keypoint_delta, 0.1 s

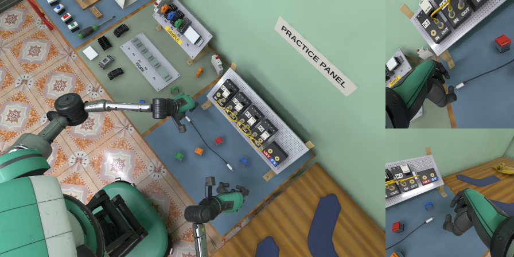R 140 1006 110, 12 82 56, 98 0 -20, 11, tips 17 29 106, 17 66 108, 6 44 74, -10 40 66, -21 39 60. L -26 1082 412, 0 100 0, -77 0 -63, 11, tips 17 -29 107, 18 -65 108, 6 -44 74, -10 -40 66, -22 -39 60. Base. Camera 1125, 0 95 30, 100 0 0

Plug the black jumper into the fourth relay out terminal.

R500500500496500501504500499t500500500i499500500m500500499r500500500l500500500 L497521500t500500500i500500500m500500500r500500499l500500500 B500500500
